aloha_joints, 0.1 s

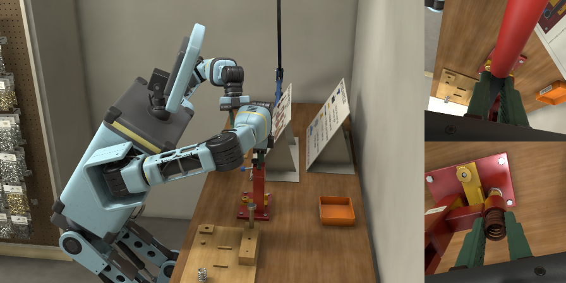R joints 140 2 -92 83 -73 90 -100, 480 64 148, 0 0 -100, 0 100 0, 24. L joints -3 106 63 132 127 -71 -18, 371 226 216, 12 -48 -87, 97 26 -1, 14. Torso joints 314. Base. Camera 617 -1642 1041, -16 89 -42, 99 17 -3
[-0.048, 1.852, 1.092, 2.310, 2.209, -1.239, -0.321, 0.12, 2.448, 0.040, -1.610, 1.445, -1.273, 1.577, -1.744, 0.22, 0.314, 0.000, 0.000, 0.000]

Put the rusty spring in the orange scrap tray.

[-0.047, 1.850, 1.093, 2.310, 2.211, -1.240, -0.322, 0.00, 2.472, 0.037, -1.587, 1.412, -1.253, 1.612, -1.765, 0.00, 0.314, 0.000, 0.000, 0.000]
